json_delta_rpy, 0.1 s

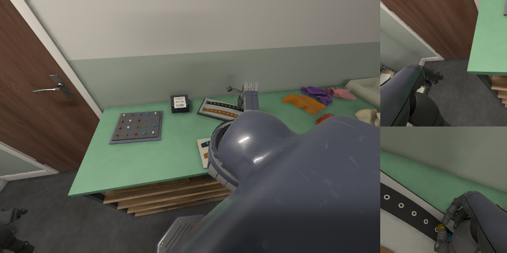R 269 -795 37, -1 1 -100, 32 -95 -1, 2, tips 18 34 107, 19 57 108, 7 45 63, -10 43 56, -22 42 51. L 441 219 150, 0 0 -100, -100 0 0, 96, tips 15 12 123, 21 -106 124, 4 -106 125, -13 -107 122, -28 -104 102. Base. Head -50 48. Camera 83 -61 598, 43 -51 -75, -76 -65 0

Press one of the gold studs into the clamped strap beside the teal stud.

{"right": {"position": {"x": 0.3, "y": 0.2, "z": -1.5}, "grip": 0.00}}
